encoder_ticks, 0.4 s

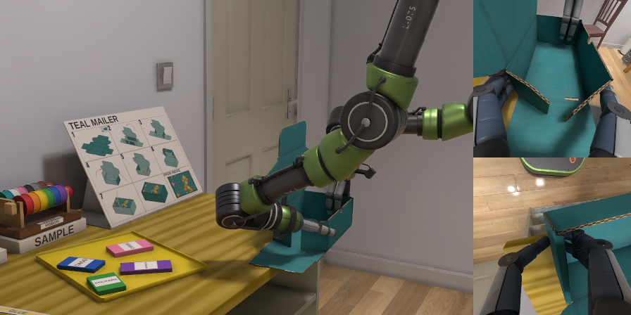R joints -17 -3 90 -28 -89 -78, 435 -140 33, 2 21 -98, -12 97 21, 12, tips 0 -11 144, 12 18 145, -12 19 145. L joints 10 10 51 51 -112 -28, 429 73 46, 19 -89 -42, -98 -20 -1, 126, tips 0 84 141, 12 -67 147, -12 -65 145. Torso joints 801. Base. Camera -248 1217 478, 59 -78 -20, -80 -60 1
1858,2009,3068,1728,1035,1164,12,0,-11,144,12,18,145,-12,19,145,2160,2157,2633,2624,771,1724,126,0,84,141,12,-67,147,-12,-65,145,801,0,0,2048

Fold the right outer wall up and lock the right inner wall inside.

1857,2010,3062,1728,1039,1167,35,0,-24,145,12,24,146,-12,31,147,2159,2153,2638,2630,777,1729,117,0,75,145,12,-65,148,-12,-56,146,801,0,0,2048
